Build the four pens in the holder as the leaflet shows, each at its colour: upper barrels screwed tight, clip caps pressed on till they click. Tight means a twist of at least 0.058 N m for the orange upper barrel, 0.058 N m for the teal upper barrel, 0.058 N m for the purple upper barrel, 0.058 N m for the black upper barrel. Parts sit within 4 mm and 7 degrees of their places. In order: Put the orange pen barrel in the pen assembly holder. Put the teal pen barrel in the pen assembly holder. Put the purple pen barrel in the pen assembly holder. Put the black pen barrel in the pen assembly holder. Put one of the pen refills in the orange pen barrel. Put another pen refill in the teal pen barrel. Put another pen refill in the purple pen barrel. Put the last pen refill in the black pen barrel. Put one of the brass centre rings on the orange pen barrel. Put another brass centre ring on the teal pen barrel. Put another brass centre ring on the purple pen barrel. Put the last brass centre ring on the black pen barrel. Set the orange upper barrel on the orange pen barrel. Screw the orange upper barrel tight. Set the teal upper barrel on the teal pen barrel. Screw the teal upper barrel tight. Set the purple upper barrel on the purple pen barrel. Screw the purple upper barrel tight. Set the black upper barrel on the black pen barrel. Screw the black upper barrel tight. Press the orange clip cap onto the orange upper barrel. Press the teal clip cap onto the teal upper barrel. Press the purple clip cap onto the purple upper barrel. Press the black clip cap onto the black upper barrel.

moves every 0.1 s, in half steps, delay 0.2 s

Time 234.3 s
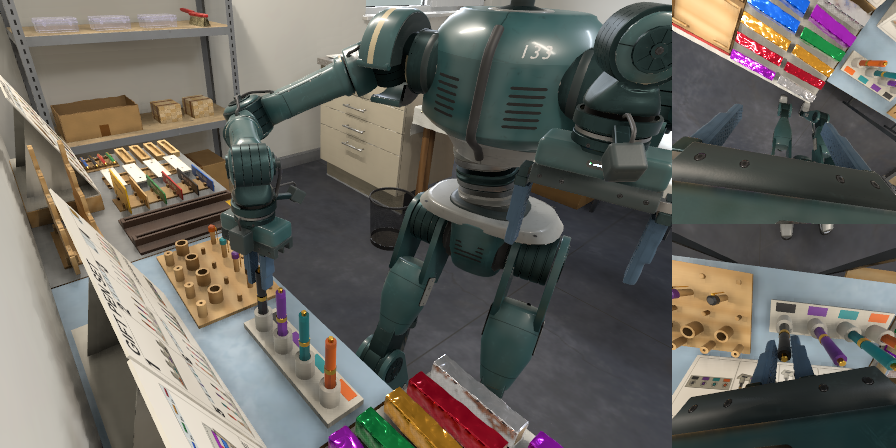C531 R473620398500600500593500464020e459570472 L567571348500600500420500560110e641524334

R500500500500390500500
R500500500500390500500
R500500500500390500500
R500500500500390500500
R500498500500388500500
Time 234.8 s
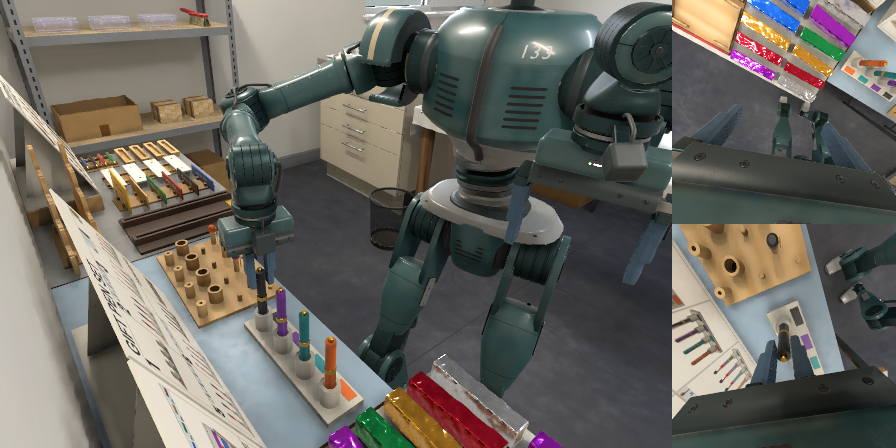C531 R473620398500600500578500563020e457566471 L567571348500600500420500560110e641524334

R500500500500390500500
R500500498500388500500
R500500500500390500500
R500498500500390500500
R500500500500388498500
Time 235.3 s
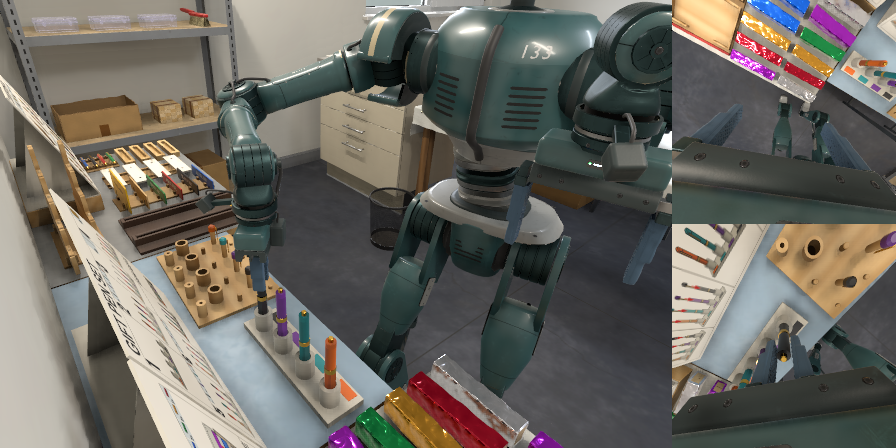C531 R473620398500600500484500599020e456563471 L567571348500600500420500560110e641524334

R500500500500390498500
R500500500500390500500
R500500500500390502500
R500500500500398500500
R500500500500434500500
